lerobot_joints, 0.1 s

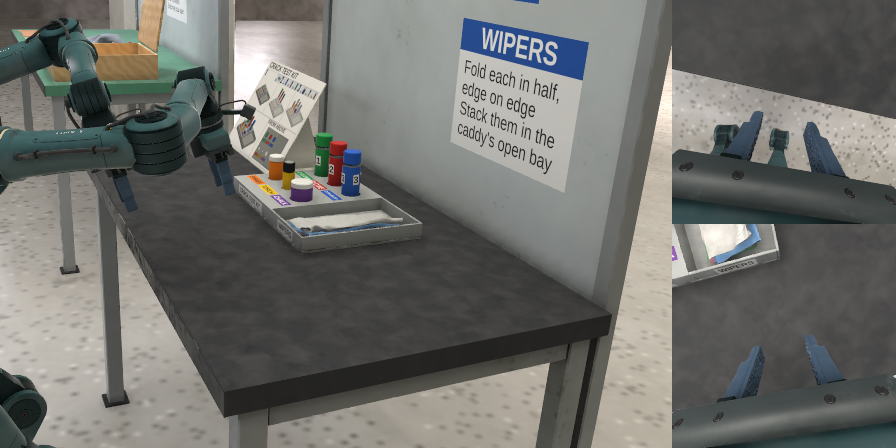R joints 98 36 -88 94 -97 90 -114, 538 -158 1027, 28 -3 -96, -14 -99 -1, 50. L joints 112 -5 -97 100 -87 80 -83, 353 -118 1008, 29 -3 -96, -14 -99 -1, 50. Torso joints 377. Base. Camera -110 -1500 1500, 53 77 -35, 83 -55 5
{"right_j1.pos": 98.2, "right_j2.pos": 36.1, "right_j3.pos": -87.8, "right_j4.pos": 94.3, "right_j5.pos": -97.5, "right_j6.pos": 89.6, "right_j7.pos": -114.2, "right_grip.pos": 45, "left_j1.pos": 111.8, "left_j2.pos": -5.1, "left_j3.pos": -97.2, "left_j4.pos": 100.0, "left_j5.pos": -86.6, "left_j6.pos": 79.6, "left_j7.pos": -83.4, "left_grip.pos": 46, "t1.pos": 376.5, "forward.pos": 0.0, "left.pos": 0.0, "turn_left.pos": 0.0}

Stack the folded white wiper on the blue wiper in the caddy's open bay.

{"right_j1.pos": 98.3, "right_j2.pos": 36.2, "right_j3.pos": -87.8, "right_j4.pos": 94.4, "right_j5.pos": -97.4, "right_j6.pos": 89.7, "right_j7.pos": -114.2, "right_grip.pos": 45, "left_j1.pos": 111.8, "left_j2.pos": -5.1, "left_j3.pos": -97.1, "left_j4.pos": 100.0, "left_j5.pos": -86.6, "left_j6.pos": 79.7, "left_j7.pos": -83.3, "left_grip.pos": 46, "t1.pos": 376.5, "forward.pos": 1.6, "left.pos": 0.0, "turn_left.pos": 0.0}
